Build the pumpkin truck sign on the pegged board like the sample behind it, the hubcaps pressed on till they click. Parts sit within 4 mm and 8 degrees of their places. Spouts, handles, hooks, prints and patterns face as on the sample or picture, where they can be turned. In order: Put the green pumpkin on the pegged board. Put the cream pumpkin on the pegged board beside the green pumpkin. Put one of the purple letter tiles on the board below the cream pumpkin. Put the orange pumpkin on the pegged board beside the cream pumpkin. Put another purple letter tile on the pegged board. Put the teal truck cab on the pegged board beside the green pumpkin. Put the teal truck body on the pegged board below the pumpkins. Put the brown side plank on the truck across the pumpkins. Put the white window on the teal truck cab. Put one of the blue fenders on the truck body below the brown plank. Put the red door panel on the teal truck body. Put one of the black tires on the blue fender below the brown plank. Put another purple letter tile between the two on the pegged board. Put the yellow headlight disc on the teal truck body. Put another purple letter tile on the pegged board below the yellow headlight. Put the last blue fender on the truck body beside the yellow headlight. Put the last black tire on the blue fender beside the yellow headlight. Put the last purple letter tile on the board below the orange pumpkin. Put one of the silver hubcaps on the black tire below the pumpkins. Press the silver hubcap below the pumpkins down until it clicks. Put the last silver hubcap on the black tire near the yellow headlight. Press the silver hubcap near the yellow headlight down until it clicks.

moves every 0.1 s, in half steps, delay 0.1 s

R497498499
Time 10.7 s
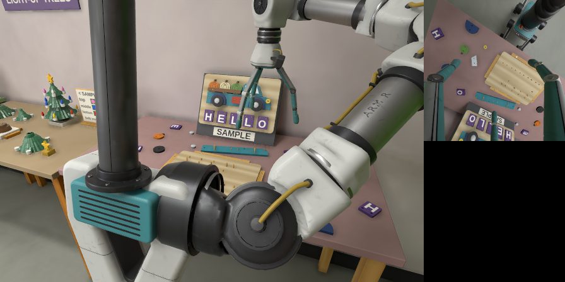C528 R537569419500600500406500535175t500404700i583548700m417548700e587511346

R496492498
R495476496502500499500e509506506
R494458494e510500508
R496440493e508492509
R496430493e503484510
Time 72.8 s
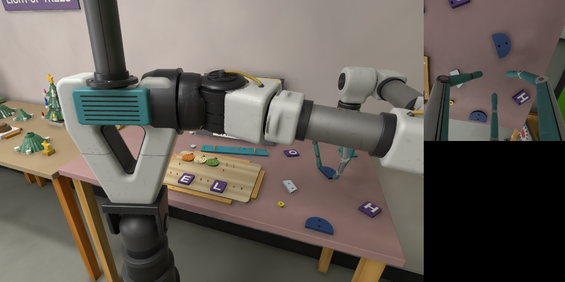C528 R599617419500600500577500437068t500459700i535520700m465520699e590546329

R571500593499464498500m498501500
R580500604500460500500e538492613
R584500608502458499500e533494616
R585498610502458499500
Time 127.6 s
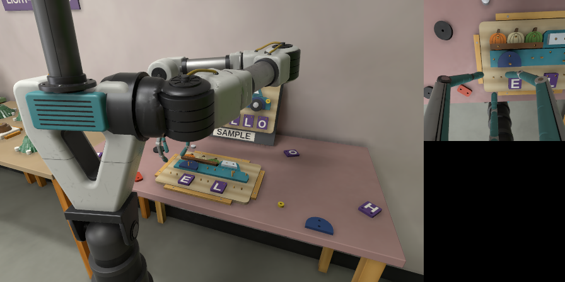C528 R460614441500600500559500419059t500464699i531518699m469518700e546533434

B483543485
B487533489
B491520493
B496507497
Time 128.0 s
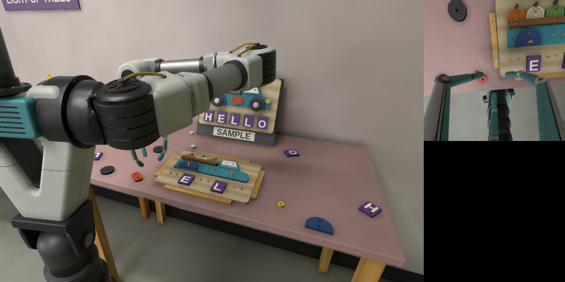C528 R443614435501600500555500416059t500464699i531518699m469518700e531534421

hold
hold
hold
hold
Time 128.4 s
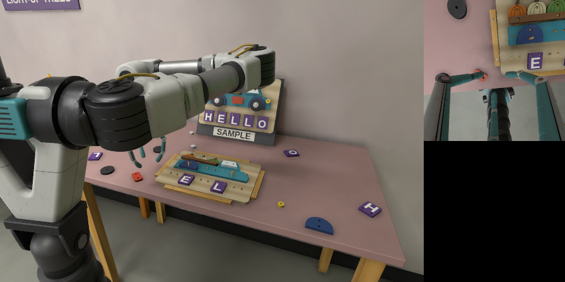C528 R443614434500600500554500416059t500464699i531518699m469518700e530534419

hold
hold
hold
hold
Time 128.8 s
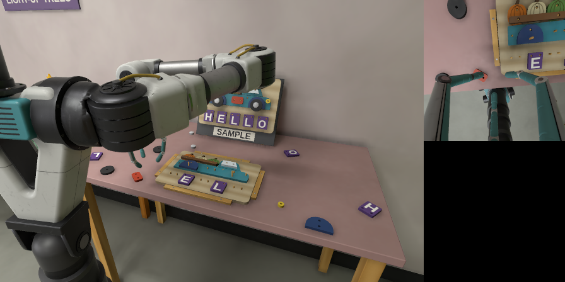C528 R443614434500600500554500416059t500464699i531518699m469518700e529534420

hold
R490500503500488500500t500496501i503501501m497502500
R480502510500474500500t500495501i504502501m496503500
R468510520500450500500t500496500
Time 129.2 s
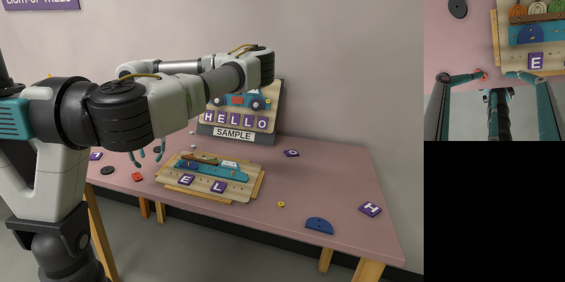C528 R442614434500600500555500417061t500463699i532519699m468518700e529534420

R457520526500434500500i502501500
R459538525500432500500
R466552521501440502500
R478556514501460502500
